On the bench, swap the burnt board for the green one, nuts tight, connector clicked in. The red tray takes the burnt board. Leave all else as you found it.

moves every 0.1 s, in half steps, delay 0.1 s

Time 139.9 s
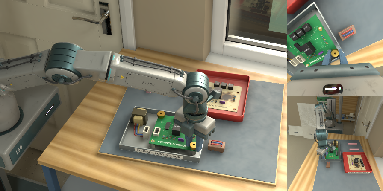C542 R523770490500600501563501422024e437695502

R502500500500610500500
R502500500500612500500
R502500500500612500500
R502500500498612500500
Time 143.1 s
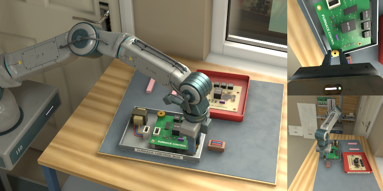C542 R523770489501600501549499587024e448701535

hold
R500502500500454500510
R500502500500412500500e499496494
R500498498500390500500
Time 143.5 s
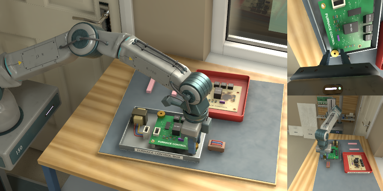C542 R523770489501600501521499598034e448700534

R500498500500388500500
R500498500500388500500
R500500500500388500500
R500500500500388500500
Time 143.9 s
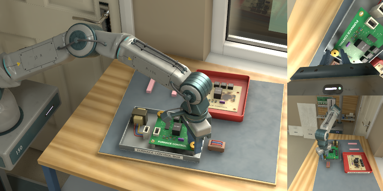C542 R523770489500600501446500584034e447698531

R500498500500388500500
R500498498500388500500
R500500500500388500500
R500500500500390500500
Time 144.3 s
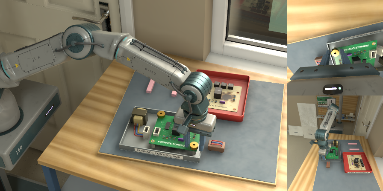C542 R523770489500600500402500520034e445696528

R500498500500390500500e496494491
R500498500500388500500
R500500500500388500500
R498500500500388500500
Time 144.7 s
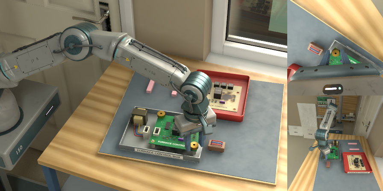C542 R523770490501600500416501445034e444695525

R498500500500388500500
R500500500500388500500
R500500500500388500500
R500498498500390500500
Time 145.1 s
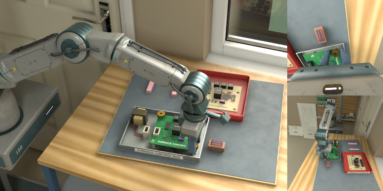C542 R523770490501600500471501404034e443693522

R500498500500390500500
R500500500500388500500
R500500500500388500500
R498500500500388500500
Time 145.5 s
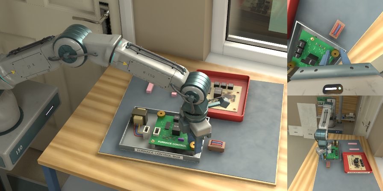C542 R523770490501600501555500417034e441693517

R500500500498388500500
R500500500498388500500
R500500500500390500500
R498500500500390500500e499500486
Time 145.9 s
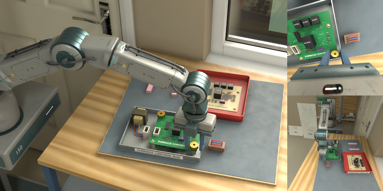C542 R523770490501600500598499480034e440692513

R500500500500388500500
R500498502500388500500
R500498498500388500500
R500500500500388500500
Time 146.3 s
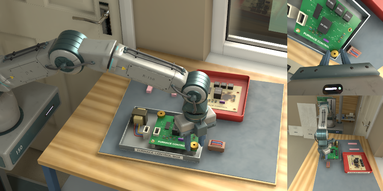C542 R523769490501600501583499556034e439693509

R500500500500394500500
R500500500500420500500
R500500500500446500500
R500502502500462500500
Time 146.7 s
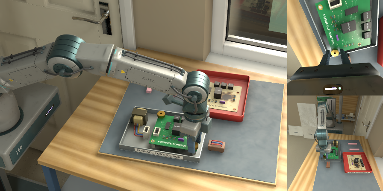C542 R523769490501600501538499593034e438693506

R498502500500466502500e492512469
R498502500500466502500e487528439
R500502498500466500500e485544421
R501500498500476498500e486540437
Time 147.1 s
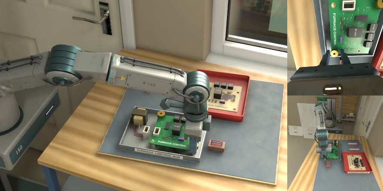C542 R523770490500600500514500599034e436698496

R501496498500488498500
R500496502
R501500504500500500480
hold
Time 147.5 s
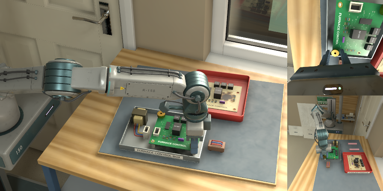C542 R523769490501600500509500600034e435701493

R500500500
hold
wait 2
R499500502502544500500
R499500502502590500500
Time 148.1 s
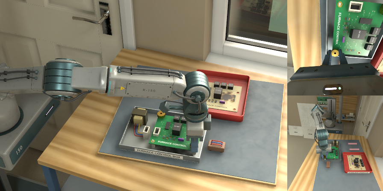C542 R523770490501600500519500598022e436701493

R499500502500612500500
R499500502500614500500
R500500502500616500500
R500500502500616500500
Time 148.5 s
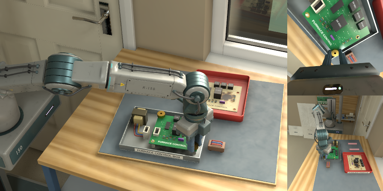C542 R523770490500600500583500556022e436698496

R500500502500616500500e503494512
R500500502500616500500
R500500502500616500500
R500500502500614498500
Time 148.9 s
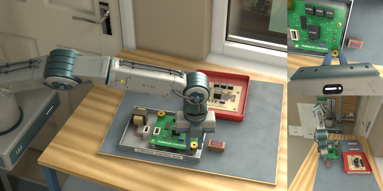C542 R523770490500600500597500478022e437697499

R500500502500614498500
R502500501500616498500
R502500501500616498500
R502500501500614498500
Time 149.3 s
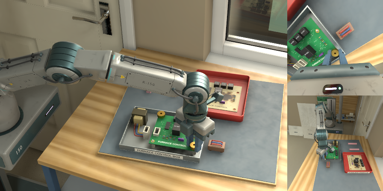C542 R523770490500600501551501414022e438695503

R502500501500614498500
R502500500500614498500
R502500500500614498500
R502500500500614498500
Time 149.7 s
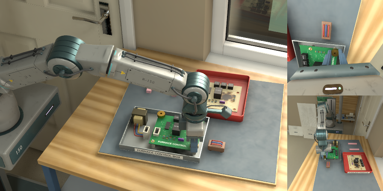C542 R523770490500600501474501403022e439693507

R502500500500616498500
R502500500500616500500
R502500500500614500500e506500515
R502502500500614500500
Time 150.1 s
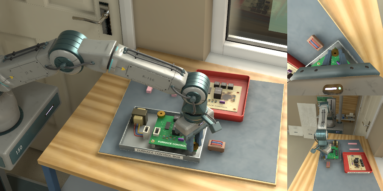C542 R523770490500600501412501452022e440693511

R501502498498614500500
R501502498498610500500
R501502498500586500500
R501502498500558500500
